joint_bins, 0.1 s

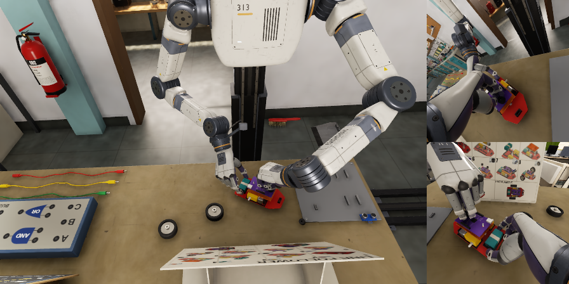R joints -15 24 -36 116 -14 -45 78, 381 -60 25, 16 51 -84, 96 -27 2, 33, tips 20 15 124, 16 83 125, 6 44 73, -10 40 65, -22 40 58. L joints 54 23 -79 77 101 -77 -97, 429 25 66, -3 -9 -100, 78 62 -8, 0, tips 4 -50 117, 23 -54 124, 6 -54 124, -10 -43 56, -22 -42 51. Torso joints 837. Base. Camera 932 -107 771, -72 -5 -70, -1 100 -7

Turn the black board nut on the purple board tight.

128 128 128 128 128 128 128 84 128 128 128 128 128 128 128 128 128 128 128 128 128 128 128 128 128 128 128 128 128 128 1 134 126 127 128 125 130 128 131 126 128 128 128 128 128 128 128 128 128 128
